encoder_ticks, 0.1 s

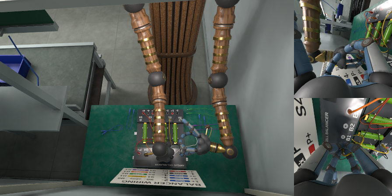R joints -24 42 30 52 -13 -92 -146, 795 -70 170, -4 12 -99, -84 54 10, 5, tips 0 -11 179, 11 -2 181, 1 13 179, -14 1 181. L joints -2 38 12 46 68 -111 -45, 723 18 326, -27 -94 -19, -78 33 -53, 20, tips 0 20 162, 145 0 157, 0 -20 163, -146 0 157. Torso joints 623. Base. Camera 934 -63 1466, -39 -11 -92, -4 99 -10
1770,2526,2391,2643,1902,1002,388,5,0,-11,179,11,-2,181,1,13,179,-14,1,181,2028,2484,2184,2567,2821,788,1539,20,0,20,162,145,0,157,0,-20,163,-146,0,157,623,0,0,2048

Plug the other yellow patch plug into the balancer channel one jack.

1767,2528,2414,2609,1887,1044,382,0,0,5,168,-20,0,160,0,-13,161,15,0,161,2029,2485,2184,2564,2821,788,1537,20,0,20,162,145,0,158,0,-20,163,-145,0,158,623,0,0,2048
